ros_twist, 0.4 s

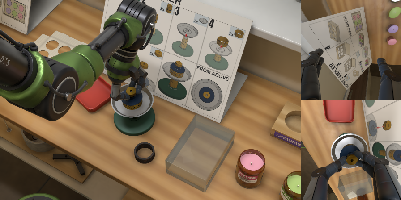R 471 -49 126, 11 1 -99, 98 16 11, 15, tips 0 -16 144, 12 16 145, -12 15 145. L 383 547 280, 35 29 -89, -94 11 -33, 126, tips 0 75 145, 12 -74 147, -12 -74 147. Base. Camera 39 -726 1154, 35 48 -80, 77 -64 -4

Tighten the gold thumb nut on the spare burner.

right_twist: {linear: {x: 0.002, y: 0.004, z: 0.000}, angular: {x: -0.01, y: 0.00, z: -2.20}}
right_gripper: {position: 0.000}
right_thumb: {thumb_x: 0.000, thumb_y: 0.000, thumb_z: 0.000}
right_index: {index_x: 0.000, index_y: 0.000, index_z: 0.000}
right_middle: {middle_x: 0.000, middle_y: 0.000, middle_z: 0.000}
left_twist: {linear: {x: 0.000, y: 0.000, z: 0.000}, angular: {x: 0.00, y: 0.00, z: 0.00}}
left_gripper: {position: 0.126}
left_thumb: {thumb_x: 0.000, thumb_y: 0.000, thumb_z: 0.000}
left_index: {index_x: 0.000, index_y: 0.000, index_z: 0.000}
left_middle: {middle_x: 0.000, middle_y: 0.000, middle_z: 0.000}
cmd_vel: {linear: {x: 0.000, y: 0.000}, angular: {z: 0.000}}
